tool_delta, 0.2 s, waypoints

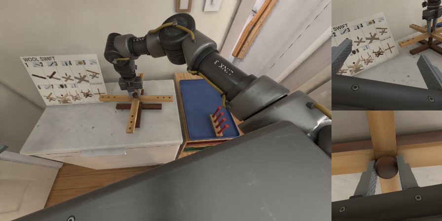R -177 513 439, 0 100 0, 99 0 11, 33. L -570 344 117, 35 8 93, 84 41 -35, 110. Base. Head -19 57. Camera 1489, 0 84 55, 100 0 0

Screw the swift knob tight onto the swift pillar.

R500500503500500504492 L499500500 B500500500
